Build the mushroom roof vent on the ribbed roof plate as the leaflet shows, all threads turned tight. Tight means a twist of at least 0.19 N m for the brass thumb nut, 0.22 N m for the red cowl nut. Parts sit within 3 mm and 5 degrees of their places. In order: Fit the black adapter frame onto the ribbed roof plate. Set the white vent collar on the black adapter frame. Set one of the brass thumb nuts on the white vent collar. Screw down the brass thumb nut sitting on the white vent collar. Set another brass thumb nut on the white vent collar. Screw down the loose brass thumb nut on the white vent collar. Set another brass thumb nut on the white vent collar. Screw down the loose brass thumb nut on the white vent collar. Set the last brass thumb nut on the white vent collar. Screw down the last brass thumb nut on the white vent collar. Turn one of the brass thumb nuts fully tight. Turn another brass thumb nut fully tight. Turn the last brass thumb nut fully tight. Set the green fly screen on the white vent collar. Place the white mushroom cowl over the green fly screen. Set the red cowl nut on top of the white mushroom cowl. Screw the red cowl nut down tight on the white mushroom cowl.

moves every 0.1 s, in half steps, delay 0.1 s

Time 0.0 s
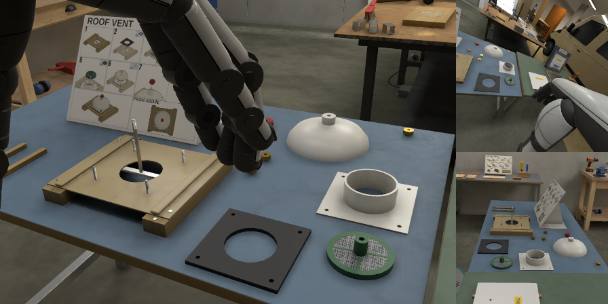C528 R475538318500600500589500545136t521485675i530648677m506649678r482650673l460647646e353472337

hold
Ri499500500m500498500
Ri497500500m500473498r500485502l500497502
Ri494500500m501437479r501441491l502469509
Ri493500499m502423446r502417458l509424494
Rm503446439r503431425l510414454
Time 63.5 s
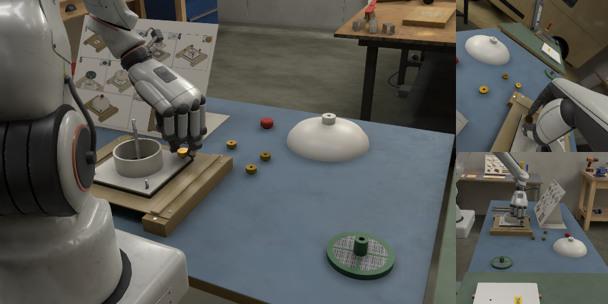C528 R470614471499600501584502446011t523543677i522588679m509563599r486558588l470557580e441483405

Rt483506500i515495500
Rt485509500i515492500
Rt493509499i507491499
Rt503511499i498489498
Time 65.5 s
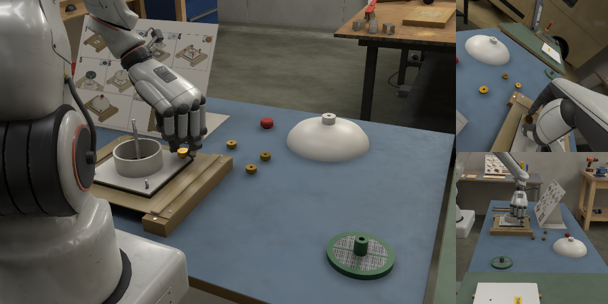C528 R470614471499600501584502446013t522542677i523590679m509563599r486558588l470557580e441483405

Rt483508500i516492500
Rt489510499i510491499
Rt499511499i501490498
Rt508512499i495488497
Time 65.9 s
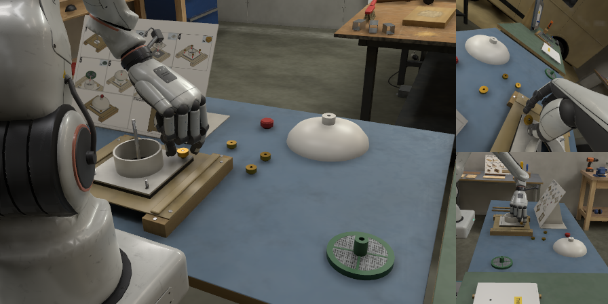C528 R470614471499600501584502446003t505549677i540583679m509563599r486558588l470557580e441483405

Rt511513499i493487497
Rt512508500i495492498
Rt512508499i495493497
Rt513508498i495493496
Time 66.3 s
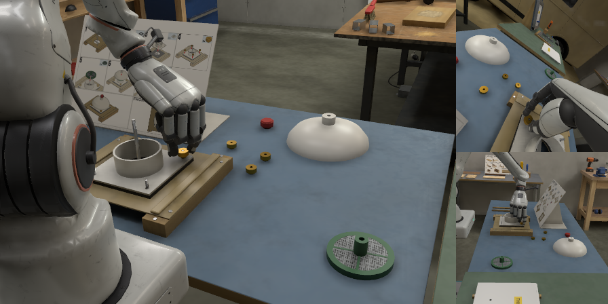C528 R470614471499600501584502446000t506553677i536578678m509563599r486558588l470557580e441483405

Rt513508497i494492496
Rt514509497i493491496
Rt514511496i493490496
R501500498t514513496i494489496
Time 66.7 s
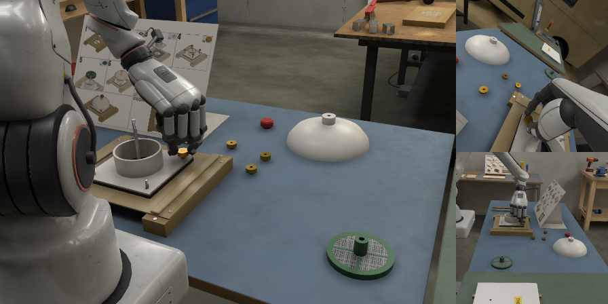C528 R470614471499600501584502446003t511548677i531582678m509563599r486558588l470557580e441483405

Rt513515496i496488496
hold
Rt505500499i498502500
Rt504497499i499505500
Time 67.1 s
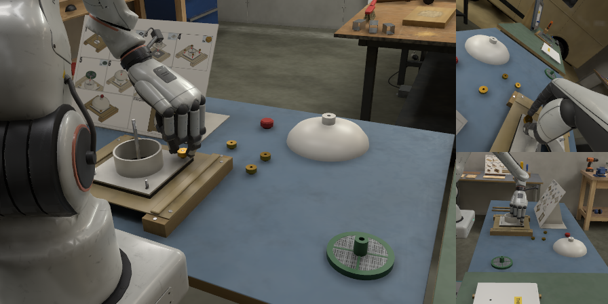C528 R470614470499600501584502446008t520545677i522585679m509563599r486558588l470557580e441483405

Rt502497499
Rt496499500i505503500
Rt487502500i512499500
Rt483507500i516494500
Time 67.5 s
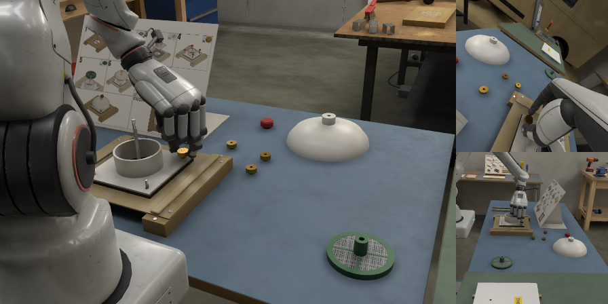C528 R470614471499600501584502446013t522542677i523589679m509563599r486558588l470557580e441483405

Rt485509500i513492500
Rt495510500i505491499
Rt505511499i497489497
Rt511513498i493487496
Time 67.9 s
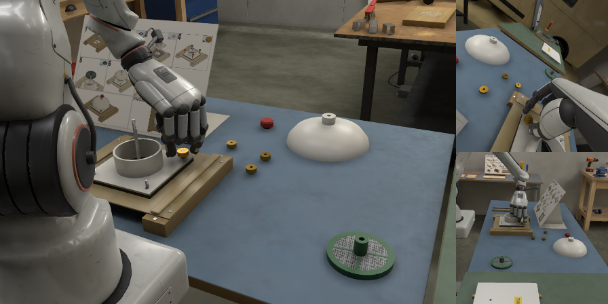C528 R470614471499600501584502446000t504552677i539580678m509563599r486558588l470557580e441483405

Rt512509499i494491497
Rt512508499
Rt513509498i495491496
Rt513510497i494491496
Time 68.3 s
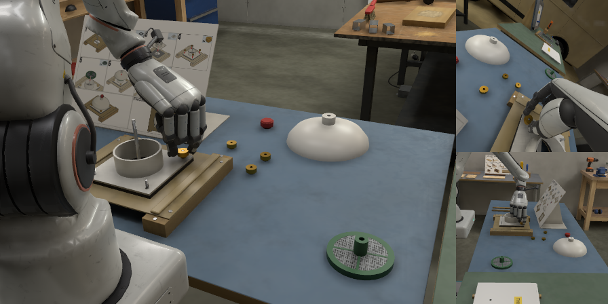C528 R470614471499600501584502446000t507551677i536580678m509563599r486558588l470557580e441483405

Rt513511497i493491496
Rt513512496i493490496
Rt512513496i494489496
Rt512514495i496488495
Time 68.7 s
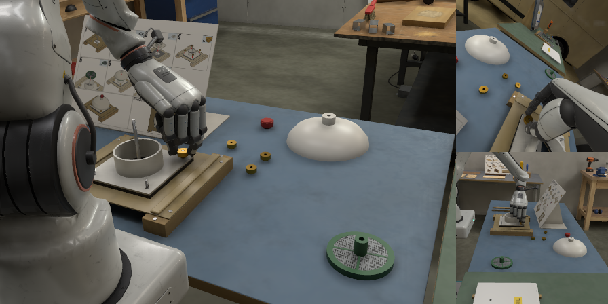C528 R470614470499600501584502446005t514547677i529583679m509563599r486558588l470557580e441483405

Rt510515495
Rt505501499i498501500
Rt503498499i499504500
Rt502496499i499505500
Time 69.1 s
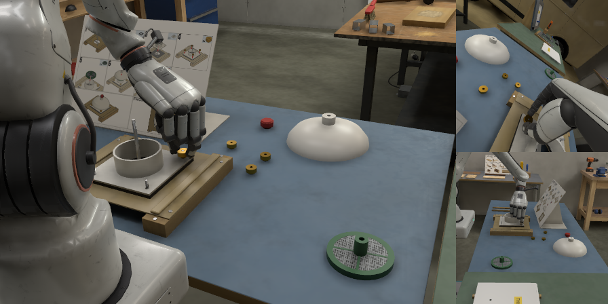C528 R470614470499600501584502446008t522545677i523585678m509563599r486558588l470557580e441483405

Rt498497500i502504500
Rt490500500i509501500
Rt483505500i514496500
Rt483509500i514492500
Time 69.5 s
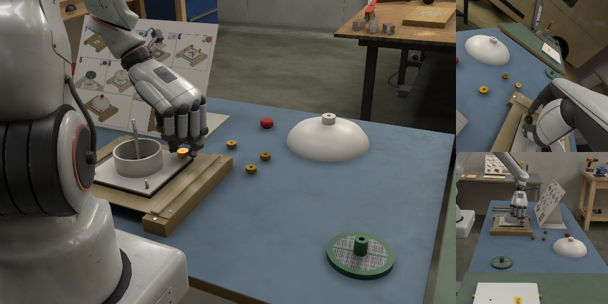C528 R470614471499600501584502446013t520542677i526590678m509563599r486558588l470557580e441483405

Rt491509500i508491500
Rt501511499i500490498
Rt509513499i495488497
Rt511513498i494488496
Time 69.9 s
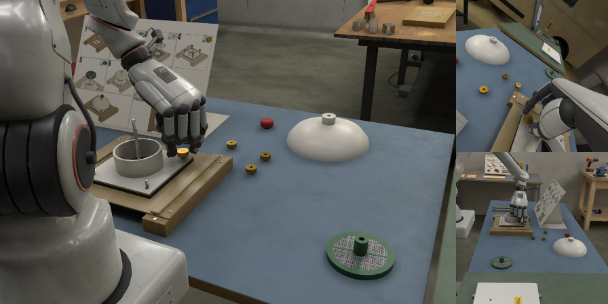C528 R470614471499600501584502446000t505552677i539579678m509563599r486558588l470557580e441483405

Rt512508499i495492497
Ri495492497
Rt513508498i494492496
Rt514509497i494492496
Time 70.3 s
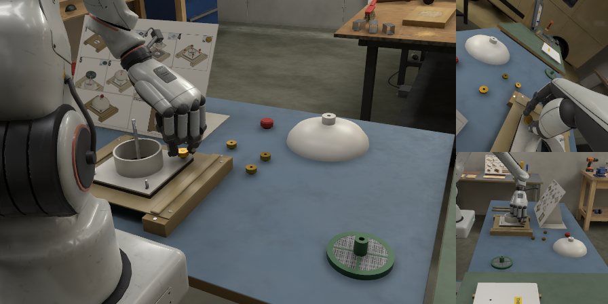C528 R470614471499600501584502446000t507552677i535579678m509563599r486558588l470557580e441483405

Rt515510497i494491496
Rt515511496i494490496
Rt514513496i494489496
R501500498t513514496
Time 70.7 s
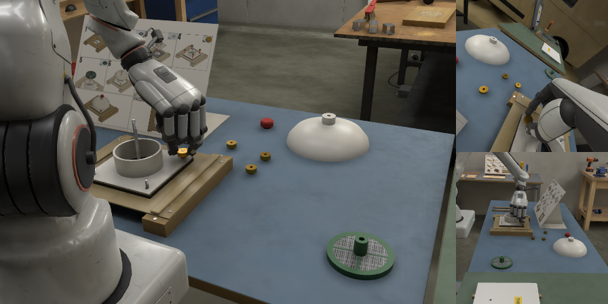C528 R470614470499600501584502446005t514547677i529583678m509563599r486558588l470557580e441483405

Ri498487496
Rt504499500i498502500
Rt502496499i498505500
Rt500497499i500505499
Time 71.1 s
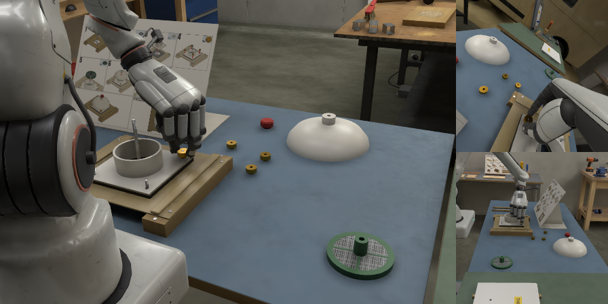C528 R470614470499600501584502446008t522545677i522586679m509563599r486558588l470557580e441483405

Rt494499500i506502500
Rt486503500i513498500
Rt483507500i516493500
Rt487509500i511492500
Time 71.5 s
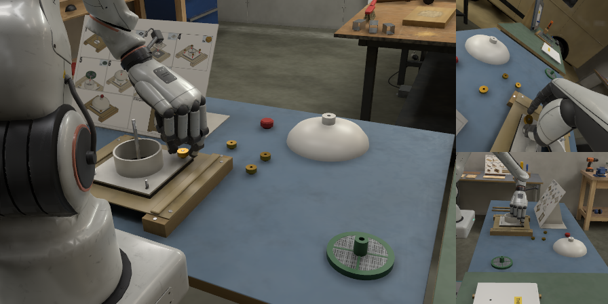C528 R470614471499600501584502446012t516543677i529589678m509563599r486558588l470557580e441483405

Rt497510500i503491499
Rt506512499i496489498
Rt511513498i493487496
Rt512509499i494491497
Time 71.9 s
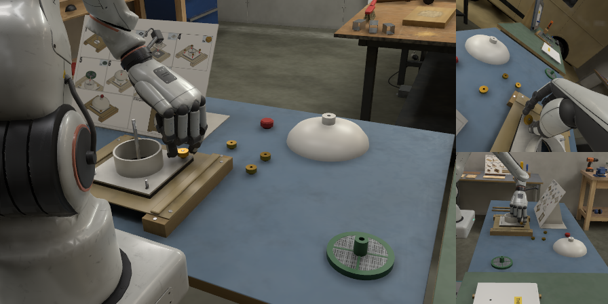C528 R470614471499600501584502446000t505552677i538579678m509563599r486558588l470557580e441483405

Rt512508499
Rt513508498i495492496
Rt514509497i495492496
Rt515510497i494491496
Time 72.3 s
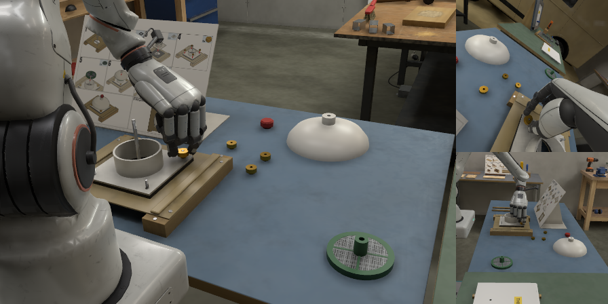C528 R470614471499600501584502446000t507551677i535580678m509563599r486558588l470557580e441483405

Rt515511497i493490496
Rt514513496i493489496
Rt512515495
Ri498487496
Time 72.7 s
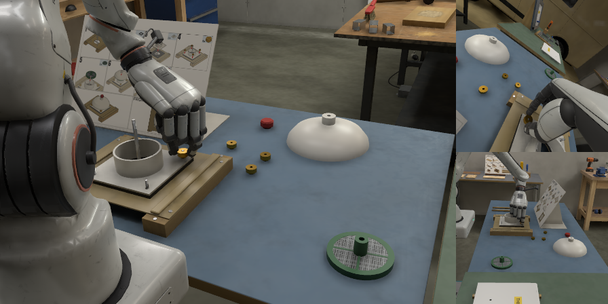C528 R470614470499600501584502446006t518546678i526584679m509563599r486558588l470557580e441483405

Rt503500499i498501500
Rt502497499i499504500
Rt501496500i499505500
Rt496498500i503504500
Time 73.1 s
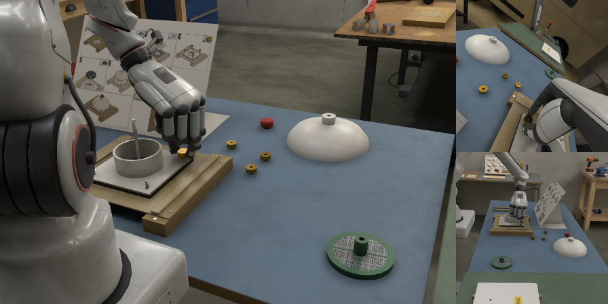C528 R470614470499600501584502446010t523544677i522587679m509563599r486558588l470557580e441483405

Rt488501500i510500500
Rt483506500i515495500
Rt485509500i515492500
Rt493509499i507492499
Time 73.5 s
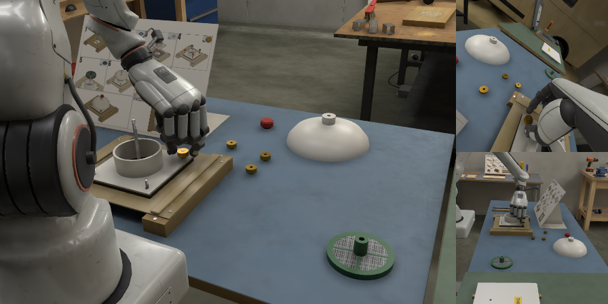C528 R470614471499600501584502446010t511544677i532588679m509563599r486558588l470557580e441483405

Rt503511499i498490498
Rt510513498i494487496
Rt512509500i494490498
Rt512508499
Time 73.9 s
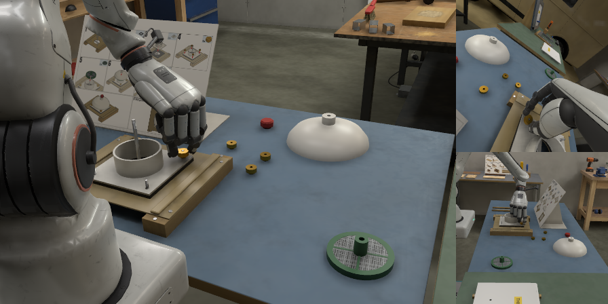C528 R470614471499600501584502446000t506553677i537578678m509563599r486558588l470557580e441483405

Rt512508499i495492497
Rt513508498i495492496
Rt514509497i494492495
Rt514510496i493491495
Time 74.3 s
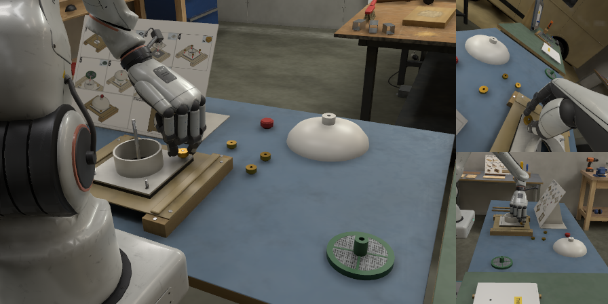C528 R470614470499600501584502446000t509551677i534580679m509563599r486558588l470557580e441483405

Rt514511496i493490496
Rt514513496i494489496
hold
Rt507501500i497501500
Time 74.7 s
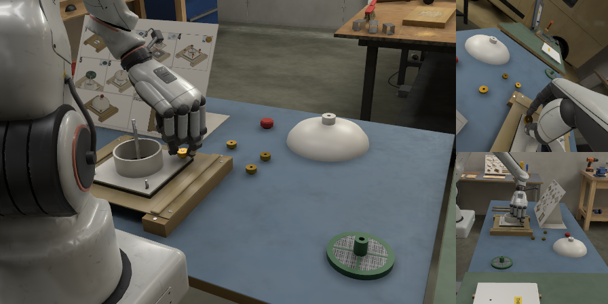C528 R470614470499600501584502446007t517546677i525585678m509563599r486558588l470557580e441483405

Rt505499499i499503500
Rt503497499i499505500
Rt499498499i501503499
Rt491500500i507501500
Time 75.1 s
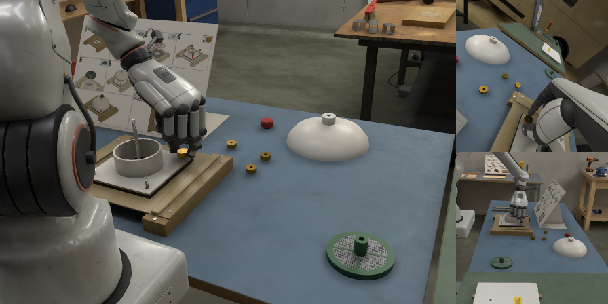C528 R470614471499600501584502446011t523543677i522588678m509563599r486558588l470557580e441483405

Rt485504500i514497500
Rt484508500i516493500
Rt490509500i510491500
Rt499510500i501490499
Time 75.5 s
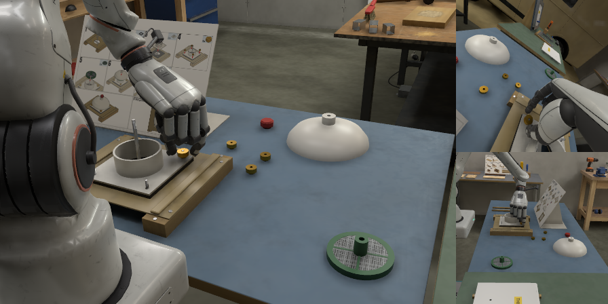C528 R470614471499600501584502446008t508546677i536586678m509563599r486558588l470557580e441483405

Rt507512499i495488497
Rt510513498i493487496
Rt512509499i495491497
Ri495492497
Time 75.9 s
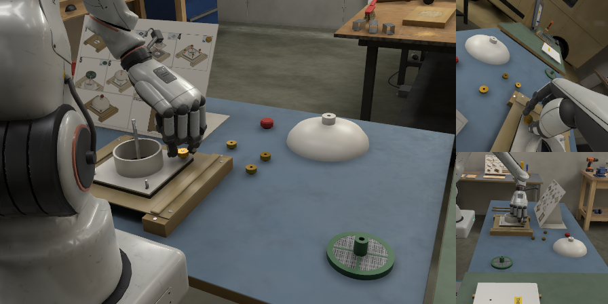C528 R470614471499600501584502446000t506552677i537578678m509563599r486558588l470557580e441483405

Rt513509498i494492496
Rt514510497i494491496
Rt513511496i493491496
Rt513512496i494490496
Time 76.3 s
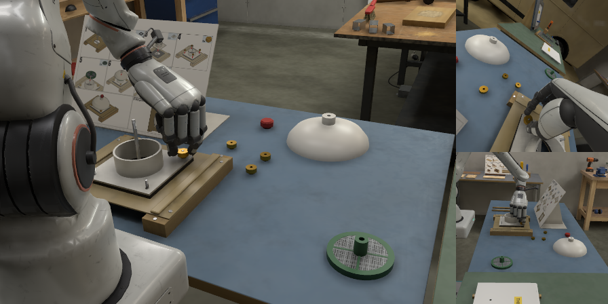C528 R470614470499600501584502446003t511549678i533582679m509563599r486558588l470557580e441483405

Rt512514495i494489495
Rt511515495
Ri498487496
Rt503500499i498502500
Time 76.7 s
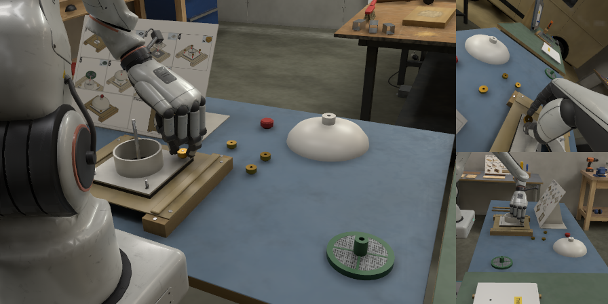C528 R470614470499600501584502446007t521546677i523585678m509563599r486558588l470557580e441483405

Rt502496499i499505500
Rt501496500
Rt495498500i505503500
R501500498t487502500i511499500
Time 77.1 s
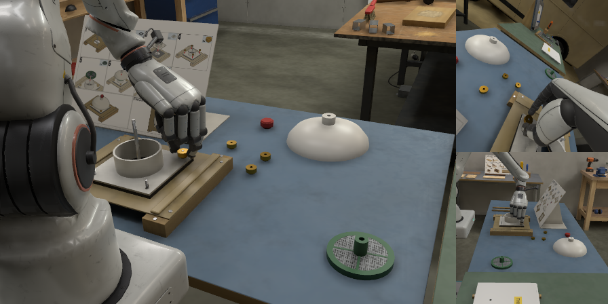C528 R470614471499600501584502446012t523543676i522588678m509563599r486558588l470557580e441483405

Rt482507500i515494500
Rt486509500i513492500
Rt495510500i505491500
Rt505511499i497489498
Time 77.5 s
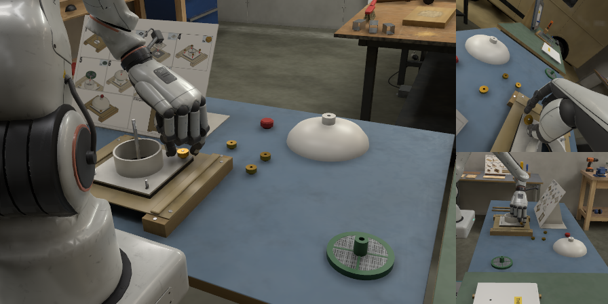C528 R470614471499600501584502446005t505548677i538584678m509563599r486558588l470557580e441483405

Rt510513498i493487496
Rt512509499i494491497
Rt512508499
Rt512508499i495492497
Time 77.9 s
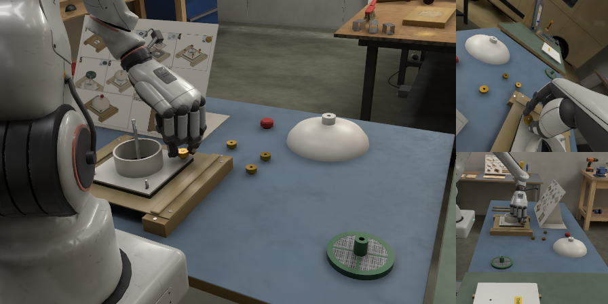C528 R470614471499600501584502446000t506553677i536579678m509563599r486558588l470557580e441483405

Rt513508498i495492496
Rt514509497i494491496
Rt515510496i494491495
Rt514512496i493489496
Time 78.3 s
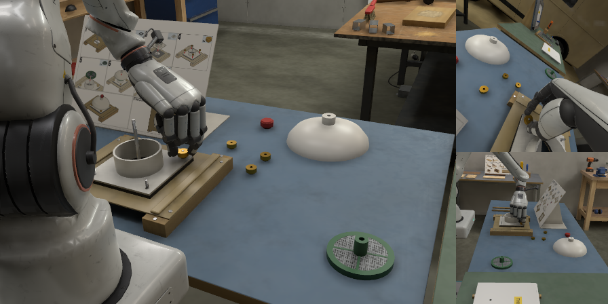C528 R470614471499600501584502446002t510549677i532582679m509563599r486558588l470557580e441483405

Rt513514496i494488496
Rt512515496
Rt506501499i498500499
Rt502498499i499503499
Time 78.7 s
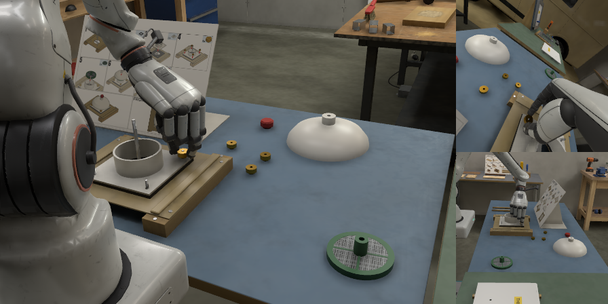C528 R470614471499600501584502446008t521545677i522586679m509563599r486558588l470557580e441483405

Rt500497499i499504499
Rt497498500i502503500
Rt490500500i509501500
Rt484505500i515496500
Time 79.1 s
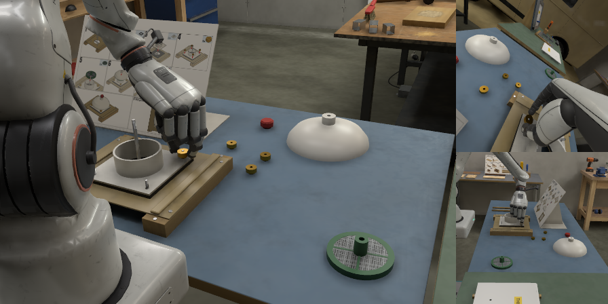C528 R470614471499600501584502446012t523542677i522589678m509563599r486558588l470557580e441483405

Rt484509500i515492500
Rt491509500i508491500
Rt501511499i500490499
Rt509512498i495488497
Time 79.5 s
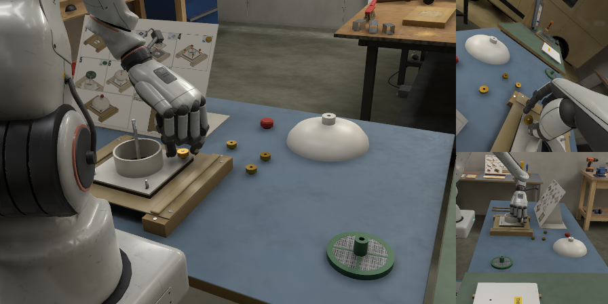C528 R470614471499600501584502446002t504550677i539582678m509563599r486558588l470557580e441483405

Rt511513498i494488496
Rt512508499i495492497
Ri495492497
Rt513508498i494493497
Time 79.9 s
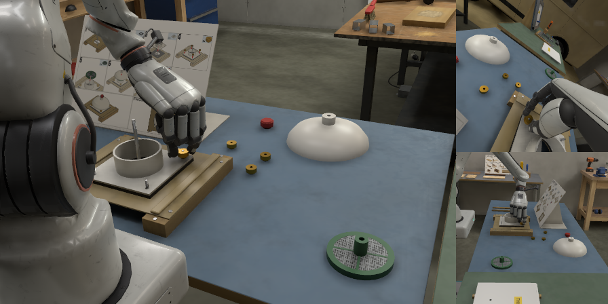C528 R470614471499600501584502446000t507552677i536578678m509563599r486558588l470557580e441483405

Rt513509497i493492496
Rt514510497i493491496
Rt514512496i494490496
Rt513513496i495489496
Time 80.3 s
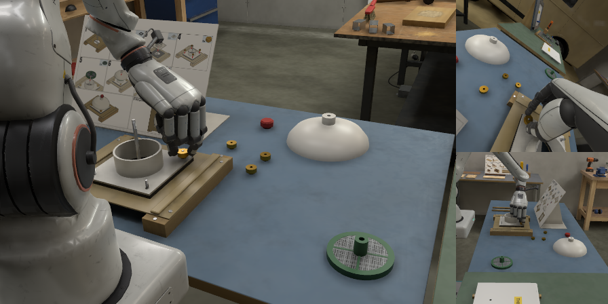C528 R470614471499600501584502446004t513548677i530583679m509563599r486558588l470557580e441483405

Rt512515495
Ri499487496
Rt504499499i498503500
Rt502496500i498505500
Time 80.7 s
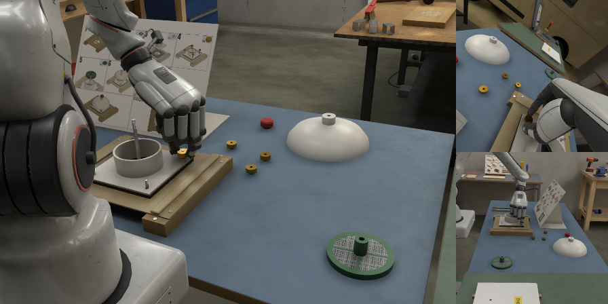C528 R470614470499600501584502446007t522546677i523585679m509563599r486558588l470557580e441483405

Rt500496500i499505500
Rt493498500i506502500
Rt486503500i513498500
Rt483508500i516493500
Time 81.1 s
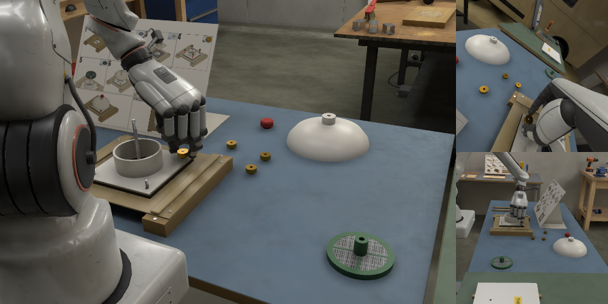C528 R470614471499600501584502446013t521542677i524590679m509563599r486558588l470557580e441483405

Rt488509499i511492499
Rt497510499i503491498
Rt506512499i496489497
Rt510513499i493487497
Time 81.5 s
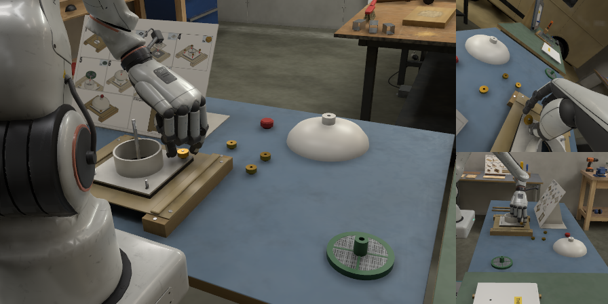C528 R470614471499600501584502446000t504551676i539581678m509563599r486558588l470557580e441483405

Rt512509499i495491498
Rt512508499
Rt513508498i495492496
Rt514508498i494492496
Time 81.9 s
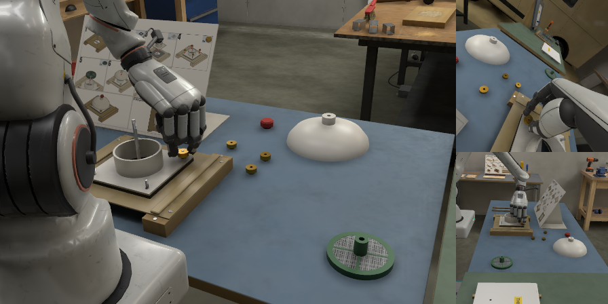C528 R470614471499600501584502446000t507552677i536579678m509563599r486558588l470557580e441483405

Rt515509497i493492496
Rt515511497i493490496
Rt515512496i494489496
Rt513514496i495488496
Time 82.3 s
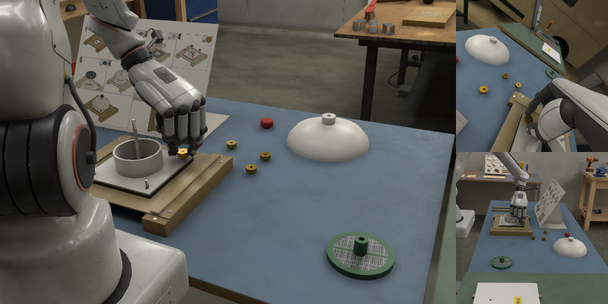C528 R470614471499600501584502446005t513547677i529583679m509563599r486558588l470557580e441483405

Rt512515495
Rt506501499i498501499
Rt503498499i499504499
Rt500497499i499505499
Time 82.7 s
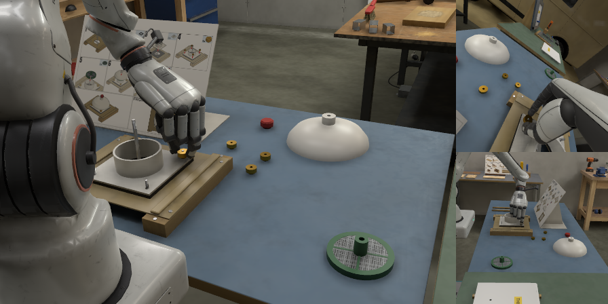C528 R470614470499600501584502446008t523545677i522586679m509563599r486558588l470557580e441483405

Rt496498500i503503500
Rt488501500i510500500
Rt483506500i515495500
Rt485509500i515492500
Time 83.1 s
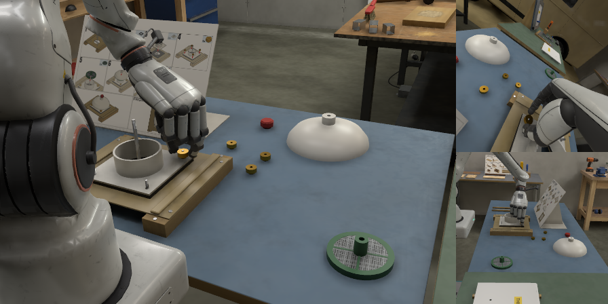C528 R470614471499600501584502446013t518542677i526590678m509563599r486558588l470557580e441483405

Rt493509500i507491500
Rt503511499i499489498
Rt510513499i494487497
Rt512509499i494491497
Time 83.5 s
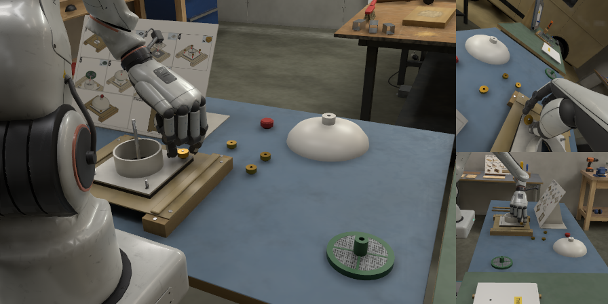C528 R470614471499600501584502446000t505552677i539579678m509563599r486558588l470557580e441483405

Rt512508499
Rt512508498i495492497
Rt512509498i494492497
Rt513509497i494492496
